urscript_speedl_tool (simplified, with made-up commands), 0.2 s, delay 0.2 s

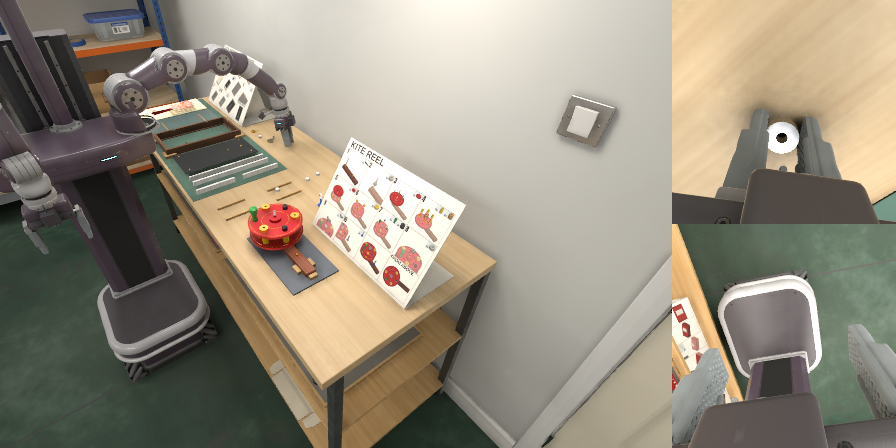R -716 656 725, 0 100 0, -80 0 -60, 94. L -202 739 1462, 16 99 -3, -23 0 -97, 25. Base. Camera 755, 0 64 77, 100 0 0

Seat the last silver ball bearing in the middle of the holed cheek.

right: speedl(in_tool([0.000, 0.000, 0.000, 0.00, 0.00, 0.00]), a=5)
right: rq_move(0)
left: speedl(in_tool([0.014, 0.004, -0.075, 0.00, 0.00, 0.00]), a=5)
left: rq_move(255)
set_base([0.000, 0.000, 0.00])
